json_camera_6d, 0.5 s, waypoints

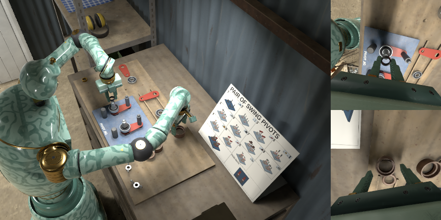R 65 80 1476, 1 66 75, -58 62 -53, 77. L -258 -59 1498, 1 66 75, 88 -36 31, 25. Base. Camera 1233, -1 -66 -75
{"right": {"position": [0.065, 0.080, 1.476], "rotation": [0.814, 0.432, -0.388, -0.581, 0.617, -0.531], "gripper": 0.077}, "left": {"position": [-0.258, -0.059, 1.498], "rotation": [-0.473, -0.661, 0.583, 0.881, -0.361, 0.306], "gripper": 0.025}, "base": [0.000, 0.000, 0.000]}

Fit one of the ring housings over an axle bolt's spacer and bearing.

{"right": {"position": [0.065, 0.103, 1.502], "rotation": [0.815, 0.432, -0.386, -0.579, 0.617, -0.533], "gripper": 0.078}, "left": {"position": [-0.258, -0.037, 1.524], "rotation": [-0.473, -0.660, 0.584, 0.881, -0.361, 0.306], "gripper": 0.000}, "base": [0.000, 0.000, 0.000]}
